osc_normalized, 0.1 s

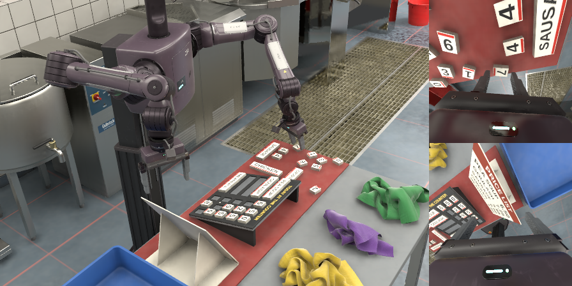R 289 -501 318, 0 0 -100, -68 -73 0, 110. L 514 228 38, 17 22 -96, -79 61 0, 46. Base. Camera 852 -1497 1145, -32 78 -53, 94 35 -6

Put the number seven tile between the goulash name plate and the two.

[0.000, 0.000, 0.000, 0.000, 0.000, 0.000, -1.00, 0.003, 0.000, -0.014, 0.000, 0.000, 0.000, 0.56, 0.000, 0.000, 0.000]
